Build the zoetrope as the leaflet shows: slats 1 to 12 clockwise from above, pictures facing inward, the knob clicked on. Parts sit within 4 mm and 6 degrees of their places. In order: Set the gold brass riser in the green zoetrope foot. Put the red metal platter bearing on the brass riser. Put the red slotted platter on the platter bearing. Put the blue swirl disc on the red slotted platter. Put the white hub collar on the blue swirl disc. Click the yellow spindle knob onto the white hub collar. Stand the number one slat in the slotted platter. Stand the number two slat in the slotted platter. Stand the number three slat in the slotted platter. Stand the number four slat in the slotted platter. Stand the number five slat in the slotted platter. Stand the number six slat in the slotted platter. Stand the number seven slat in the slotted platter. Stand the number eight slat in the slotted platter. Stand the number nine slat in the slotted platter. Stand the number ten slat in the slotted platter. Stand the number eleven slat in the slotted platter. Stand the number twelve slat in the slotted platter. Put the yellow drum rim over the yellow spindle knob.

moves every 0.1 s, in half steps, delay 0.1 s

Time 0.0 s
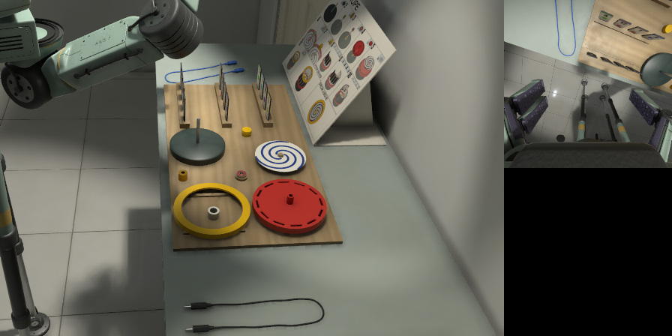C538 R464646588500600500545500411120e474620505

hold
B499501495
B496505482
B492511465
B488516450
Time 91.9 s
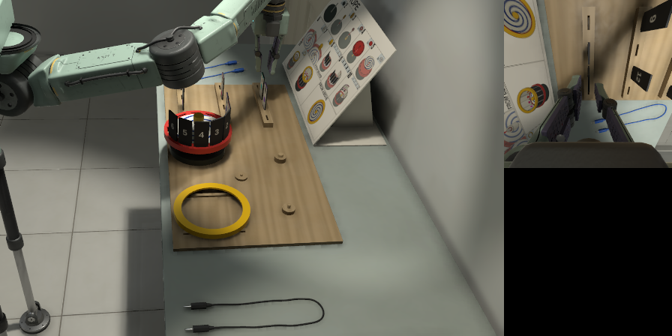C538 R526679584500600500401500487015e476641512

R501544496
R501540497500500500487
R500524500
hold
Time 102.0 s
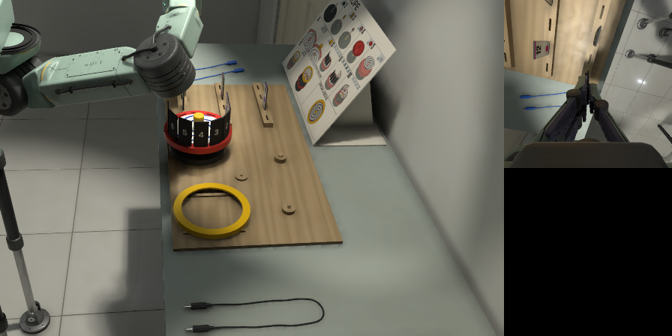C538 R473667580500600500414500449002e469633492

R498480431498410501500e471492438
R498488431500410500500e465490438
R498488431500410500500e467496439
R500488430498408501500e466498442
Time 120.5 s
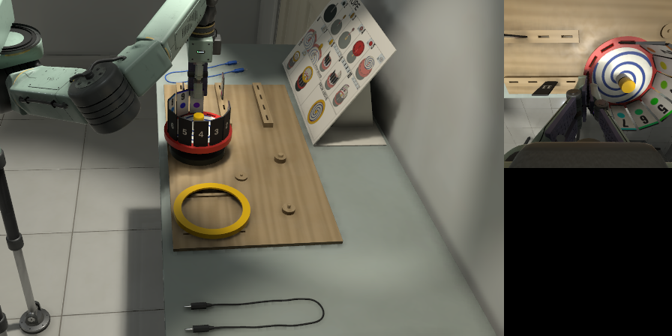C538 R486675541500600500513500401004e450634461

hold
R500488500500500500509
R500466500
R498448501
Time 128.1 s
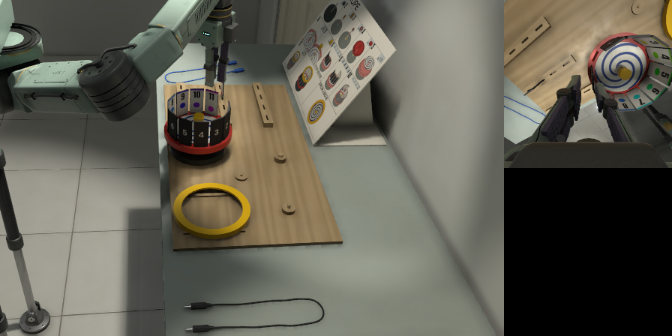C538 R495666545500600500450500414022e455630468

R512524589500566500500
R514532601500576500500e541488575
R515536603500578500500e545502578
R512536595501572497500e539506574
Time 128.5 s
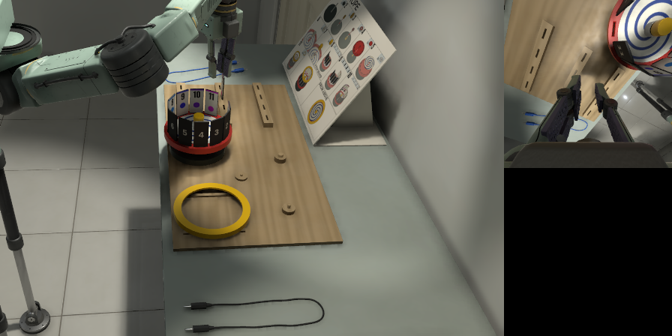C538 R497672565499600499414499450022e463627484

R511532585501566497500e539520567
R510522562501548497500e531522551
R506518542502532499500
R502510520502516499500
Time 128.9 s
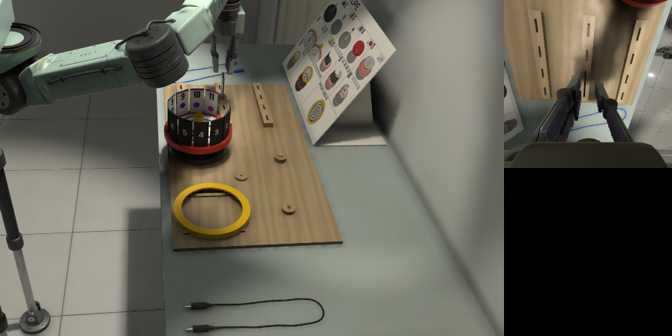C538 R499677578500600499402500482022e469630494

R500502506502506499500
hold
hold
R503518501500500500491
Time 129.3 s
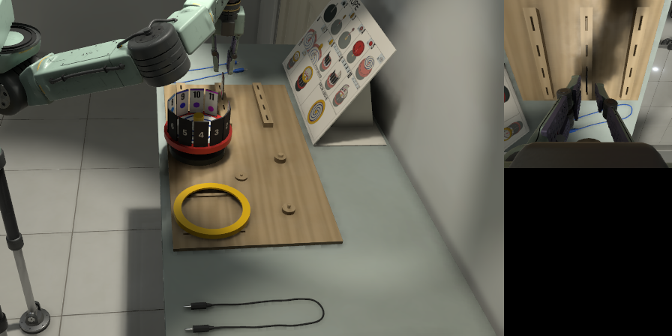C538 R499677580500600500401500487022e469630496

R506536500
R504546501
R502540499500500500485
R500522500
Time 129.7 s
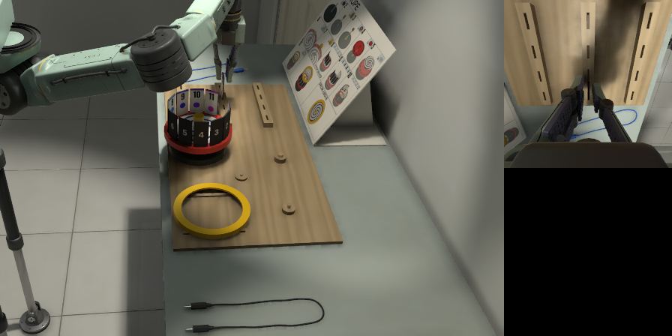C538 R500685580500600500401500487010e471634495

R500508500
R500502500
hold
hold
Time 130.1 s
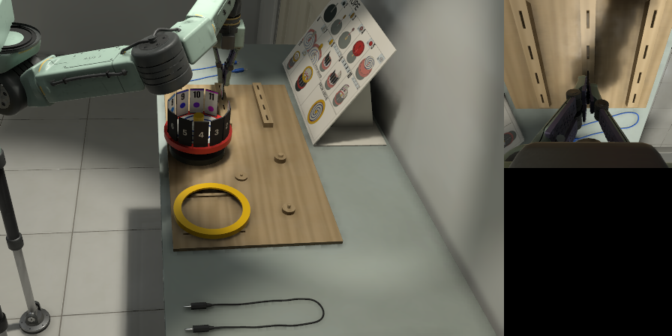C538 R500686580500600500401500487002e471634495

R499498498
R501476496500498500500
R501448491500496500500
R502418474500492500500
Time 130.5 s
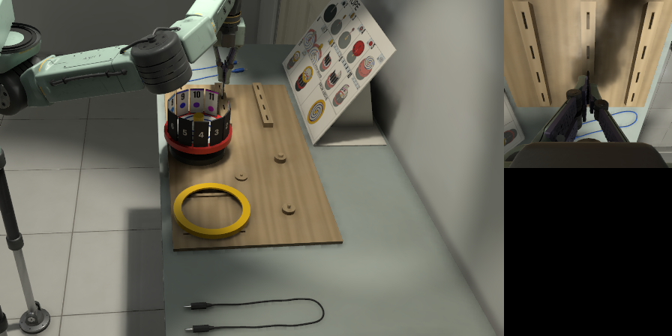C538 R500681579500600500401500486002e470632495

R500404454500486500500
R500408429498476501500
R502420409498470501500
R504438396498466501500
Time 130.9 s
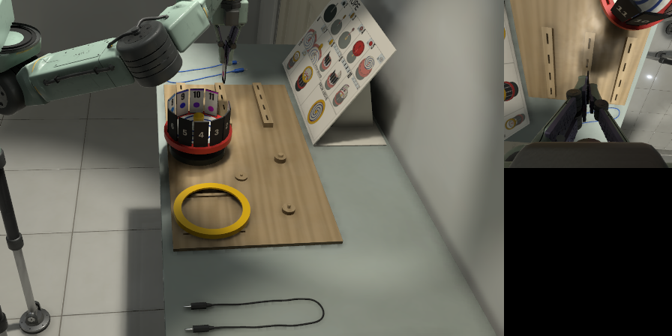C538 R500663565500600500404500471002e464626486

R503452387498462501500
R502464390498462501500
R502470392498464501500
R502484415498472501500
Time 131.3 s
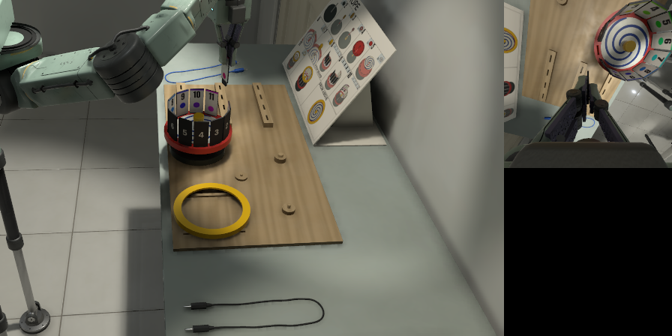C538 R501654543501600500415501447002e457628472

R502500441498480501500e474502464
R501520470498488501500e474490477
R501530489e485494486
R501522497
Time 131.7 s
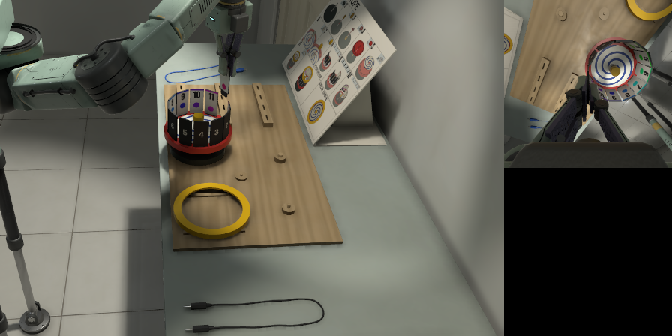C538 R501657535500600499421500439002e452628466

R500508500
hold
hold
R500522500
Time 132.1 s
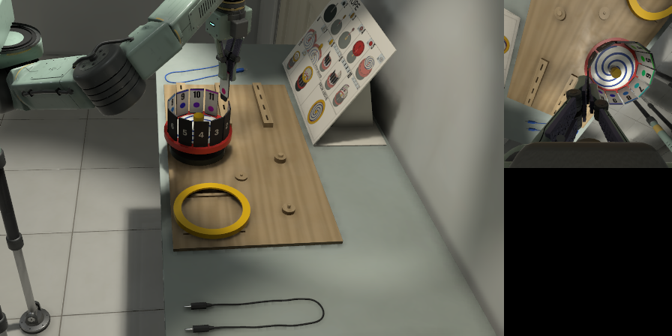C538 R501658535500600500421500439002e452628466

R500544500
R502558499
R500560500
R500548500
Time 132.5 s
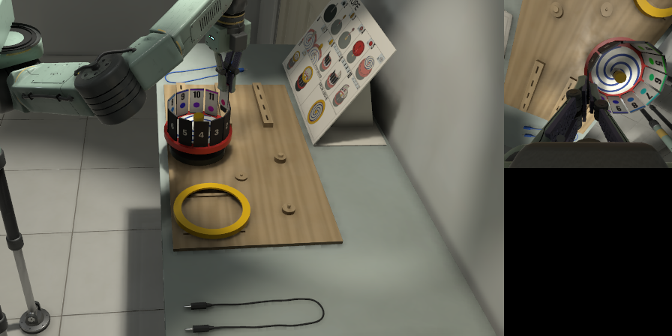C538 R501668535500600499421500439002e453633463

R500534500
R500524500
R500520500
R500512500
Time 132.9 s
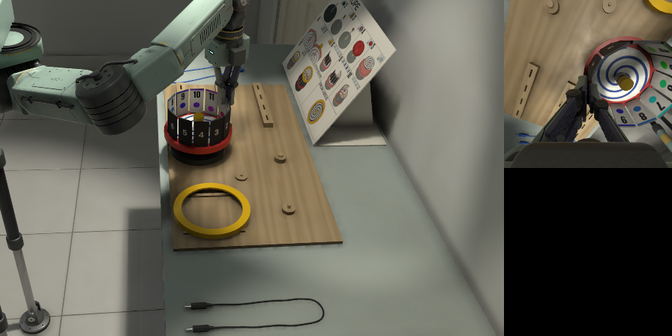C538 R501675535500600499421500439002e453636462

hold
R500500500
hold
R500500500501500502510
R500500500500500500507
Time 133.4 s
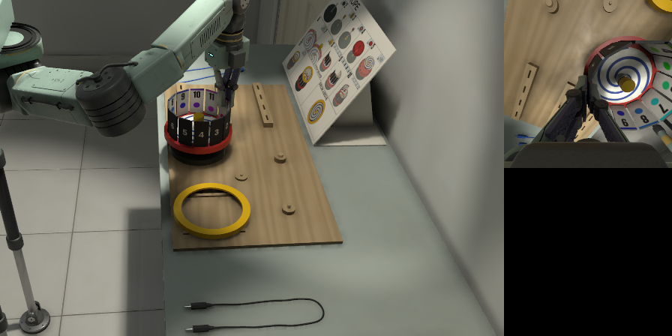C538 R501675535500600500421500439002e453637462

R500500500500500500500
hold
R500496500500500500523
R500474500
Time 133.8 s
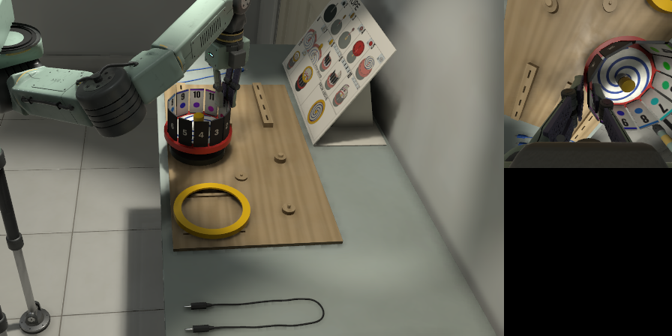C538 R501675535500600500421500439013e453637462

R500452500
R502448493
R505464477500504500500
R514480445500510500500
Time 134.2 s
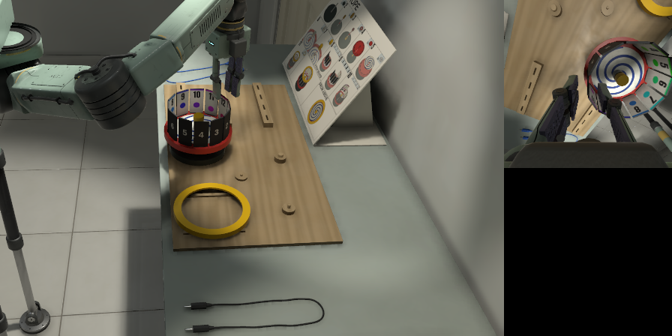C538 R501667534500600500421500439035e452633463

R520494413500514500500
R526506386500516500500
R528512375500518500500e445500453
R529520370500520500500e440488459
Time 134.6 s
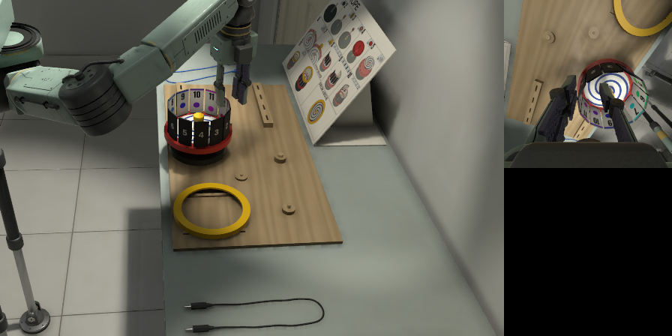C538 R506666515500600500415500448036e443634454

R528524375500520500500e453498467
R528538379498518501500
R528558386498518501500
R523580404499514498500
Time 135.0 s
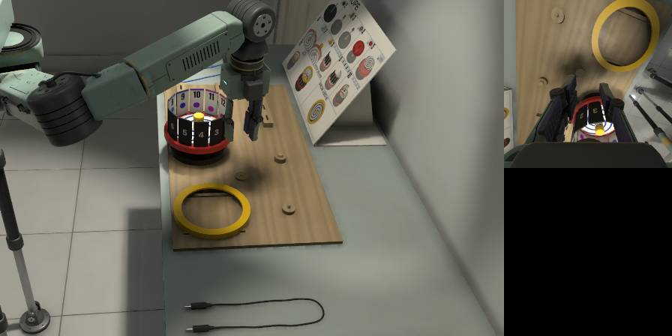C538 R512672489499600500408500460036e435637447

R516596427499510498500
R510586461497506499500
R505568484
R501536497
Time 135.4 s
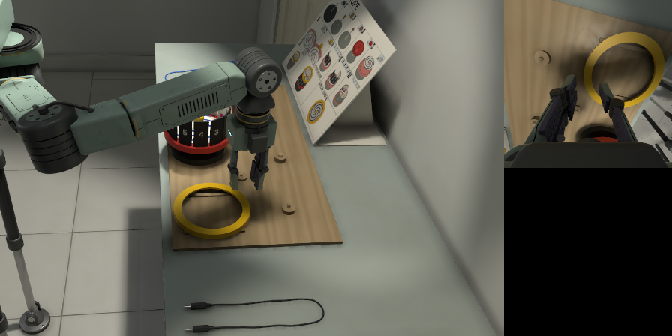C538 R515690476500600500406500466036e432646443

hold
hold
hold
R500516500500500500490
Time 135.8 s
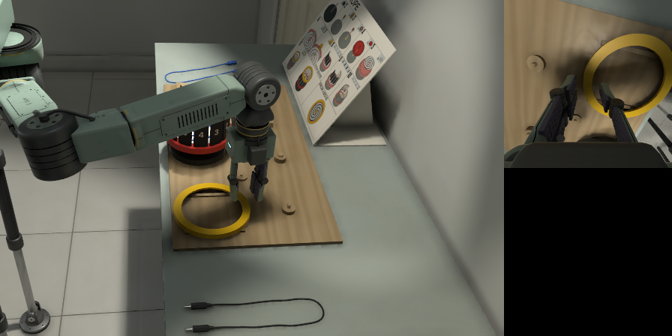C538 R515693476500600500406500466036e432647442

R499530498
R499536498
R500530500502500499476
R501518502
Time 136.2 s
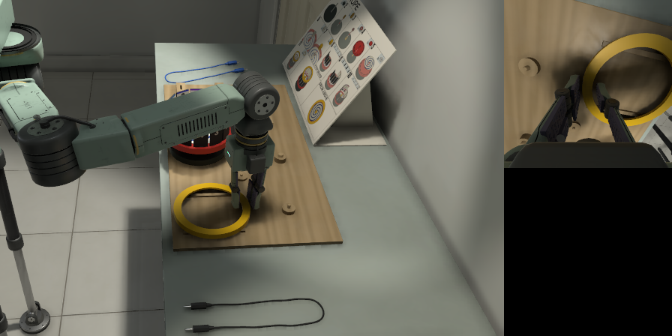C538 R515699476500600500406500466022e432650441

hold
hold
hold
hold
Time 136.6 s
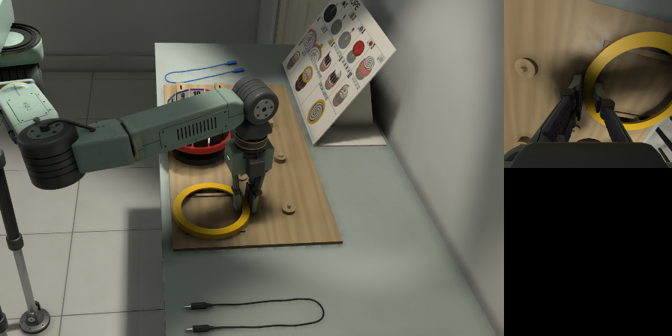C538 R515700476500600500406500466015e432651441

R500496500
R500472500
R500438500
R499400503
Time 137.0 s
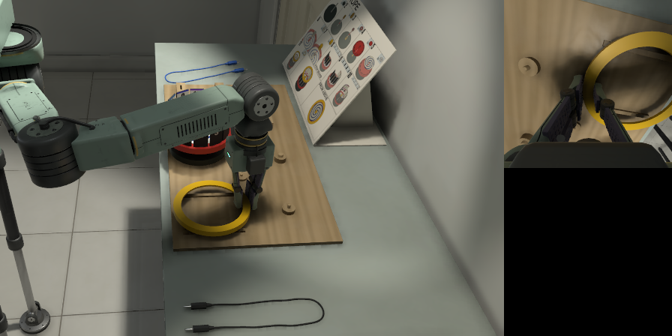C538 R515694476500600500406501466015e432648442

R499380509
R494376532
R488384561
R484412592
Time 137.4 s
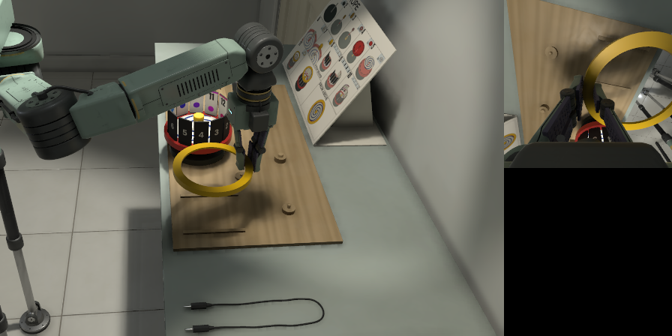C538 R513669482501600500406501466015e434635447

R480442612
R476468626
R474484633
R475492635
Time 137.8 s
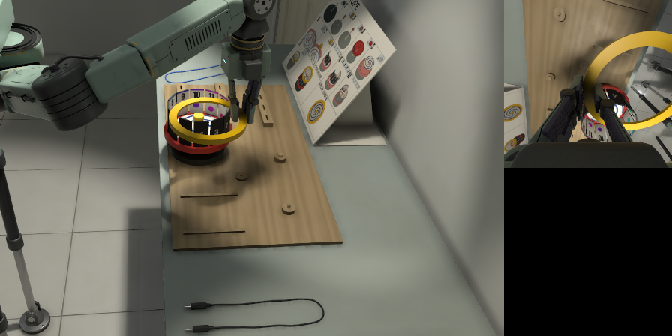C538 R509661504501600500406500466015e438629453

R477496623
R481500601
R484504575
R493508536
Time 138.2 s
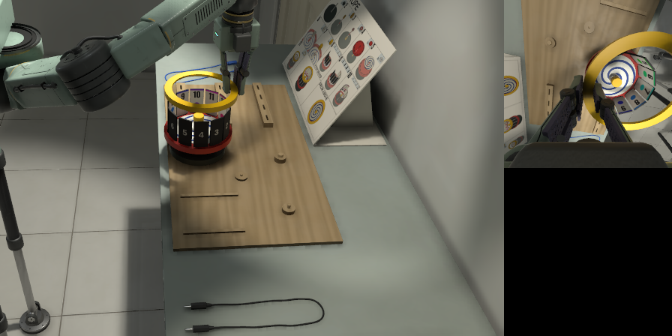C538 R504661529500600500406500466015e447624464

R499512511
hold
hold
hold
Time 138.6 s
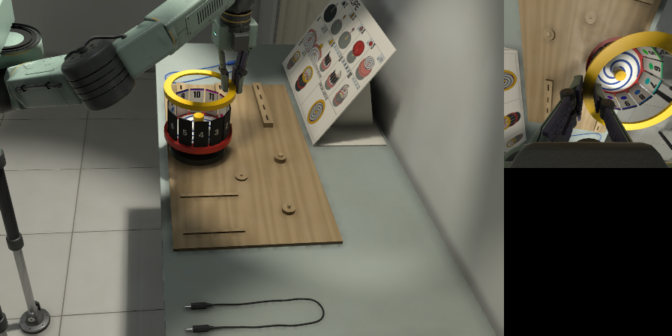C538 R504662530500600500406500466015e448625464

R499520498
R499538498502500499500
R499542498
R500532500
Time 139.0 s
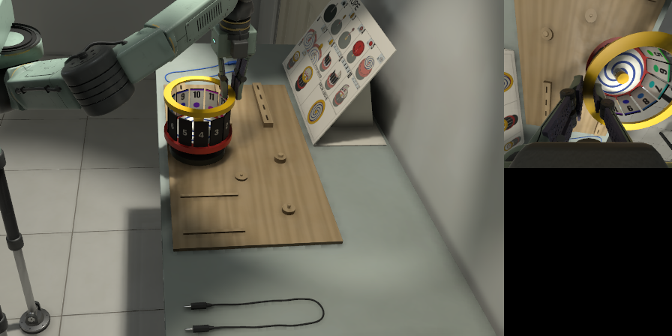C538 R504668530501600501406501466015e448628462

R500524500
R500518500
R500510500
R500504500
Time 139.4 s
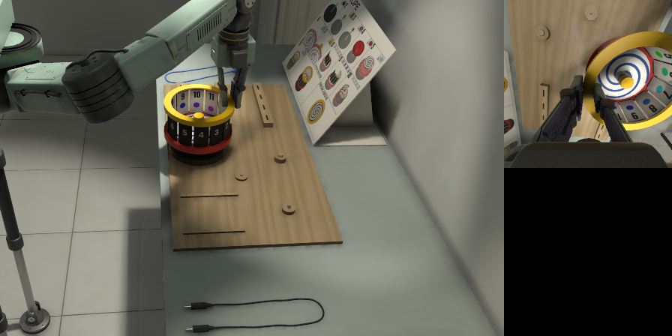C538 R504672530501600501406501466015e448630461

hold
hold
R500500500500500500510
R500500500500500500507
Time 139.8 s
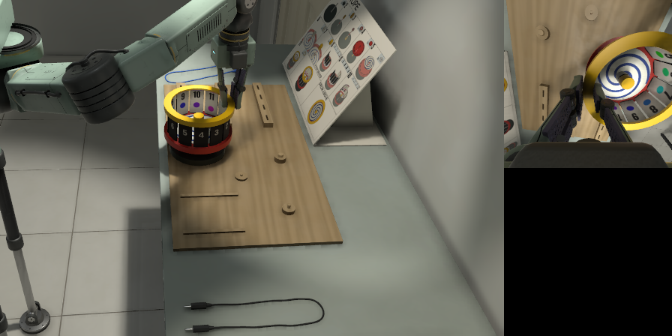C538 R504672530501600501406501466015e448630461

hold
hold
R500490500500500500540e494488502
R500468500500500500540
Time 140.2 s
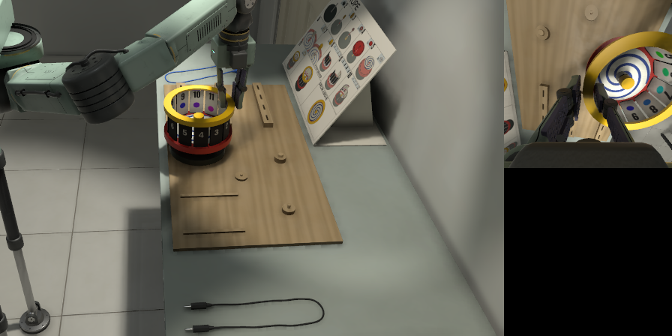C538 R504672530501600501406501466022e448629461

R493444498500500500540
R485430499500500500540
R467432496500500500540
R446448495500500500540
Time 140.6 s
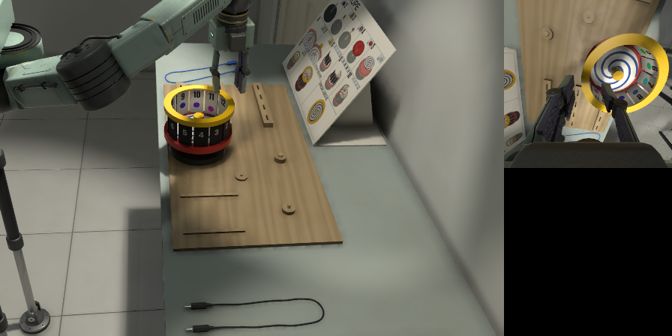C538 R502660530501600501406501466047e446625463

R438468491500500500540
R447482492500500500540
R463492495498500501540
R482496497499500503540
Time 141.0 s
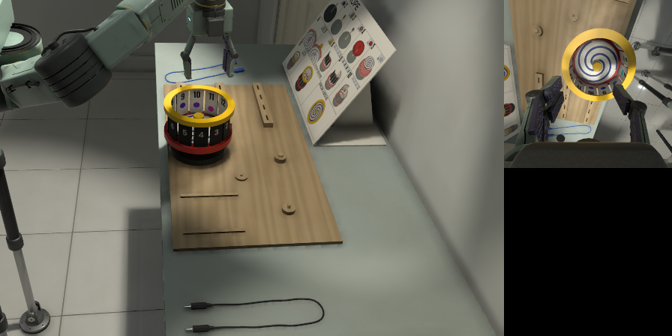C538 R490654528502600501406502466087e438621458

R496500499501500502533
hold
hold
hold
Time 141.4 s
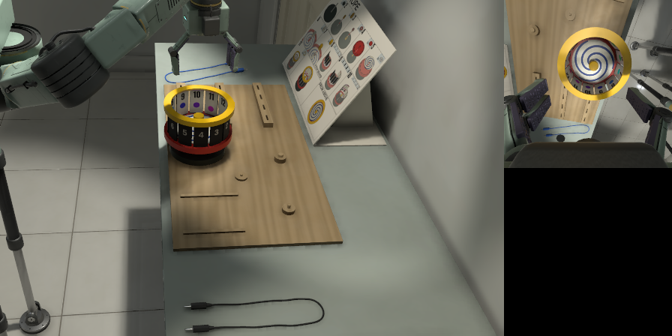C538 R489654528501600501406502466120e438621458

hold
R500500500
hold
hold
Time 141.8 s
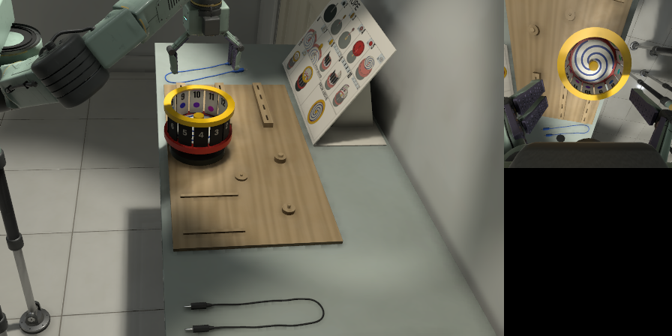C538 R489654528501600501406501466120e438621458

hold
hold
hold
hold
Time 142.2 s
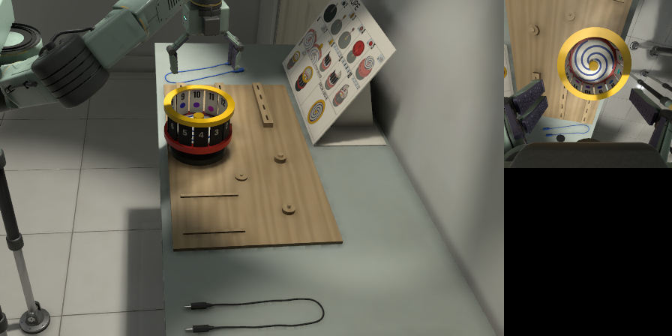C538 R489654528501600501406501466120e438621458

done
